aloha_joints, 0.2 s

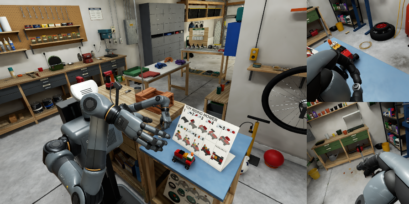R joints 78 17 -12 114 32 -114 101, 536 12 1358, 33 75 -57, 91 -41 -1, 96, tips 17 -13 122, 29 106 123, 6 107 125, -18 107 121. L joints -52 34 66 134 112 -94 -27, 199 444 940, -12 -32 -94, -91 40 -2, 3, tips 16 -31 107, 25 -57 109, 6 -45 63, -13 -42 57. Torso joints 602. Base. Camera 832 -306 1687, -61 65 -46, 75 66 -7
[-0.901, 0.592, 1.149, 2.345, 1.950, -1.647, -0.474, 0.03, 0.016, -0.031, 0.107, 0.025, -0.057, 0.109, 0.006, -0.045, 0.063, -0.013, -0.042, 0.057, 1.358, 0.289, -0.207, 1.983, 0.563, -1.982, 1.763, 1.00, 0.017, -0.013, 0.122, 0.029, 0.106, 0.123, 0.006, 0.107, 0.125, -0.018, 0.107, 0.121, 0.602, 0.000, 0.000, 0.000]

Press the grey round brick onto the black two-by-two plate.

[-0.803, 0.723, 1.022, 2.359, 1.917, -1.583, -0.403, 0.00, 0.018, -0.040, 0.104, 0.024, -0.048, 0.104, 0.006, -0.045, 0.063, -0.013, -0.042, 0.057, 1.358, 0.289, -0.206, 1.982, 0.564, -1.981, 1.763, 1.00, 0.017, -0.013, 0.122, 0.029, 0.106, 0.124, 0.006, 0.107, 0.125, -0.018, 0.107, 0.121, 0.602, 0.000, 0.000, 0.000]
